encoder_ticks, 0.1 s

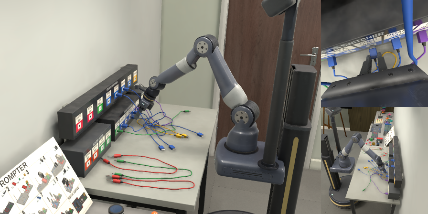R joints 15 41 85 17 27 -28, 624 -117 51, 48 1 -88, 1 -100 0, 19. Torso joints 422. Base. Camera 92 1609 758, 21 -92 -34, -97 -24 3
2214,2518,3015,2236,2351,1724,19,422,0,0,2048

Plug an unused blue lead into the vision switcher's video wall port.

2211,2529,2996,2230,2358,1732,0,422,0,0,2048
